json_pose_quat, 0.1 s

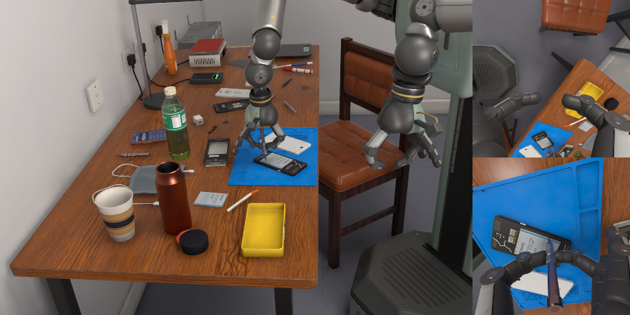R 539 -178 61, -2 -3 -100, 78 -63 0, 5, tips 0 -13 129, 23 81 144, 0 10 131, -23 81 144. L 473 287 217, 18 1 -98, 98 -2 18, 26, tips 0 23 129, 23 -102 129, 0 -21 131, -23 -102 129. Base. Camera 1066 995 770, -30 -81 -49, -92 39 -8
{"right": {"position": [0.539, -0.178, 0.061], "rotation": [0.008, 0.902, 0.432, -0.013], "gripper": 0.005, "thumb": [0.000, -0.013, 0.129], "index": [0.023, 0.081, 0.144], "middle": [0.000, 0.010, 0.131], "ring": [-0.023, 0.081, 0.144]}, "left": {"position": [0.473, 0.287, 0.217], "rotation": [0.062, 0.711, 0.698, 0.069], "gripper": 0.026, "thumb": [0.000, 0.023, 0.129], "index": [0.023, -0.102, 0.129], "middle": [0.000, -0.021, 0.131], "ring": [-0.023, -0.102, 0.129]}, "base": [0.000, 0.000, 0.000]}

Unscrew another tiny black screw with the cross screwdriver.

{"right": {"position": [0.539, -0.178, 0.063], "rotation": [0.007, 0.902, 0.431, -0.014], "gripper": 0.000, "thumb": [0.000, 0.008, 0.113], "index": [0.023, 0.082, 0.144], "middle": [0.000, -0.023, 0.099], "ring": [-0.023, 0.082, 0.144]}, "left": {"gripper": 0.027, "thumb": [0.000, 0.024, 0.129]}}
